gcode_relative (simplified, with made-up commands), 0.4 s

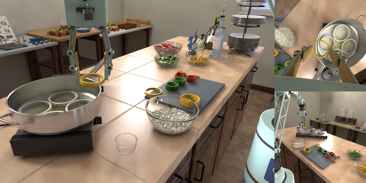R 530 -644 232, -2 -5 -100, 66 -75 2, 86. Base. Camera 1004 -106 493, -73 -53 -43, -59 81 0

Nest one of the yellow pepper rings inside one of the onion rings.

G91 G1 X86.9 Y-19.9 Z-22.3 A2.1 B-0.3 C0.0 S82.1
